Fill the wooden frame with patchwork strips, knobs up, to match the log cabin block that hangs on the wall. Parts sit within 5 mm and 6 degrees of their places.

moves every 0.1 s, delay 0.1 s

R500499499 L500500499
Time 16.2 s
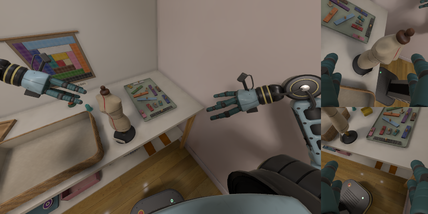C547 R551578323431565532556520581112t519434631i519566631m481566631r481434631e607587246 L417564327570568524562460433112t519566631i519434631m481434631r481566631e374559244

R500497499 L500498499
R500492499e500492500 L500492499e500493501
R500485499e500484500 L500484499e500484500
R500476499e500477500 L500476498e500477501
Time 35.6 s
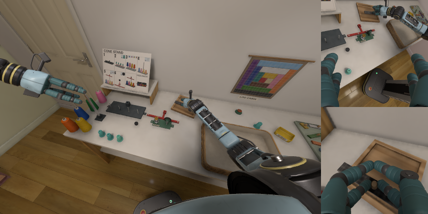C547 R544647397498559581600500502000t519493630i519506630m481512631r481487631e572607282 L417564327570568524562460433112t519566631i519434631m481434631r481566631e375559244

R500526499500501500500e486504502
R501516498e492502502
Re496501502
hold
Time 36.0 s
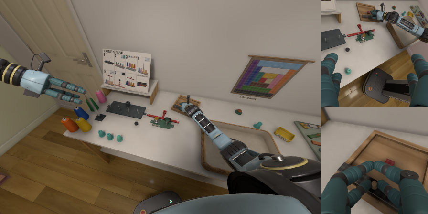C547 R544656398499559581600500501000t519493630i519506630m481512631r481487631e569608282 L417564327570568524562460433112t519566631i519434631m481434631r481566631e375559244

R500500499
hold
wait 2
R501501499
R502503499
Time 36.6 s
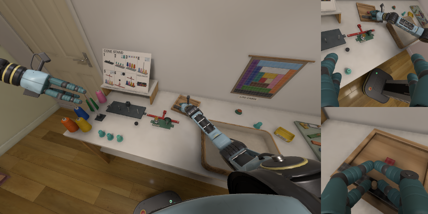C547 R543656398499559581600500501000t519493630i519506630m481512631r481487631e569608282 L417564327570568524562459433112t519566631i519434631m481434631r481566631e375559244

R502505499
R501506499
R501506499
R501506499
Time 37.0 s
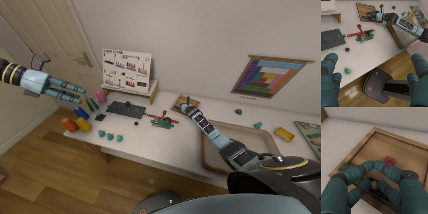C547 R544658398499559581600501501000t519493630i519506630m481512631r481487631e568608282 L417564327570568524562459433112t519566631i519434631m481434631r481566631e375559244

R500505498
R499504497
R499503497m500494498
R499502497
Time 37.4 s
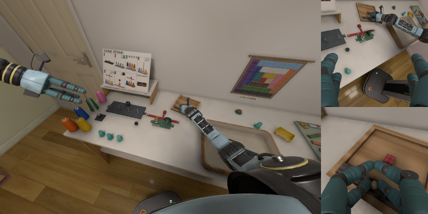C547 R544660397499559581600500501000t519493630i519506630m481512631r481487631e567608282 L417564327570568524562459433112t519566631i519434631m481434631r481566631e375559244

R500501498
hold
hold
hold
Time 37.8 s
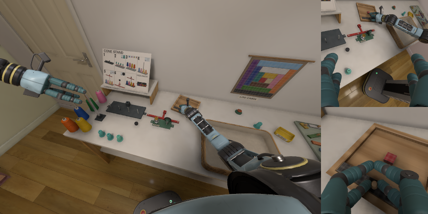C547 R543661397499559581600500501000t519493630i519506630m481512631r481487631e567609282 L417564327570568524562459433112t519566631i519434631m481434631r481566631e375559244

Rt500501499i500498499m500495498r500505498
Rt500495500i500505500m500500499r500500499
Rt500489501i500512501m500506500r500494500
R500499499t500488501i500514501m500508500r500493500
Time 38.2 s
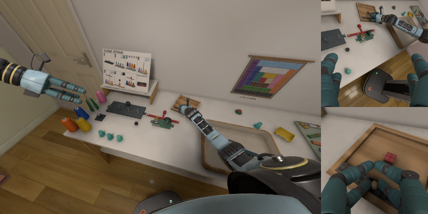C547 R544661397499559581600500501005t519488630i519510630m481513631r481486631e567609282 L417564327570568524562459433112t519566631i519434631m481434631r481566631e375559244

Rm500508500r500493500
Rm500505500r500496500
Rm500502500
hold
hold
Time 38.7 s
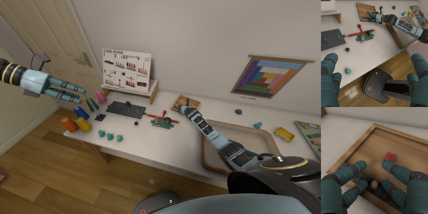C547 R543661397499559580600500501025t519480631i519520631m481520631r481480631e567609282 L417564327570568524562459433112t519566631i519434631m481434631r481566631e375559244

hold
R501495499
R501486499
R503475497
R506463493500499500500e521494495
R512454488e531491492
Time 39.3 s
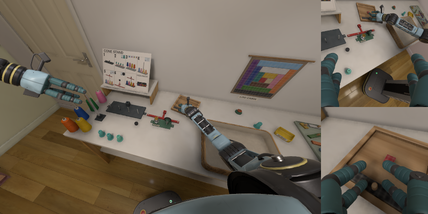C547 R544656396499559580600500501025t519480631i519520631m481520631r481480631e571608280 L417564327570568524562459433112t519566631i519434631m481434631r481566631e375559244

R517447481500498500500e540488488
R523443475500497500500e545484484
R527443470e547480481
R530443468499497500500e548474480
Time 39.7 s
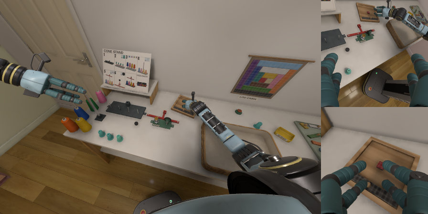C547 R550638390497559580600500503025t519480631i519520631m481520631r481480631e585603275 L417564327570568524562459433112t519566631i519434631m481434631r481566631e375559244

R531446466499497500500e548469478
R533447465499496500500
R534449464
R535450463499496499500
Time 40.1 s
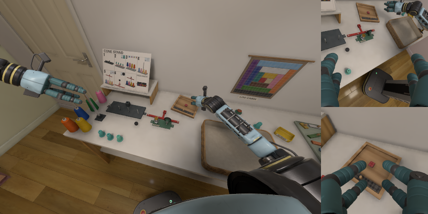C547 R561620379494560580600501506025t519480631i519520631m481520631r481480631e601592266 L417564327570568524562459433112t519566631i519434631m481434631r481566631e374559244

R536452463499496499500
R538453462
R540455462499497499500
R542458461
